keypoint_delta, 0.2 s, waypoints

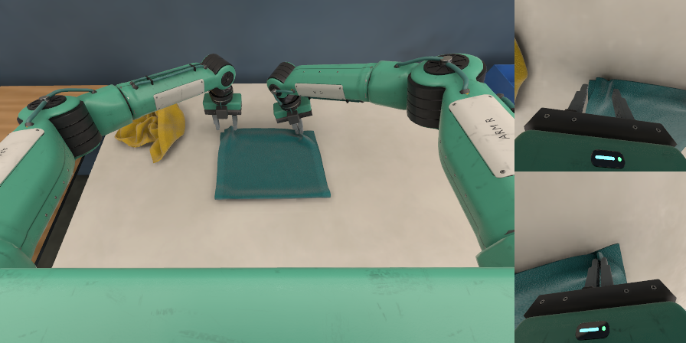R 142 634 571, 34 94 -1, 94 -34 -2, 4. L -103 621 576, 0 100 1, 100 0 -1, 47. Base. Head 0 57. Camera 666, 0 84 54, 100 0 0

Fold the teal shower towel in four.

R517498500475506500467513501 L499491498504500500495500500 B500500500
